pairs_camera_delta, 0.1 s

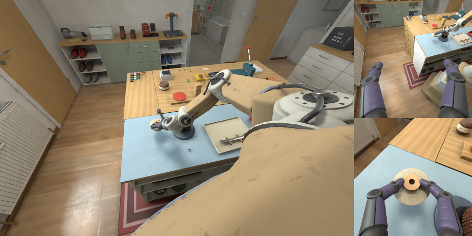R -123 28 801, -47 -1 88, 79 -45 42, 28, tips 0 -25 145, 0 19 146. L -546 281 59, 12 -29 95, 99 2 -12, 126, tips 0 75 146, 0 -74 147. Base. Head -42 48. Camera 1583, 1 -68 -74

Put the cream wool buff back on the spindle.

R: position x=+9 y=-37 z=-35 rotation rx=+0.2 ry=+2.3 rz=+2.6 grip=-15 thumb thumb_x=+0 thumb_y=+21 thumb_z=-8 index index_x=+0 index_y=-31 index_z=-15 | L: position x=+0 y=+0 z=+0 rotation rx=-0.1 ry=+0.0 rz=+0.0 | base forward=+0 left=+0 turn_left=+0.0
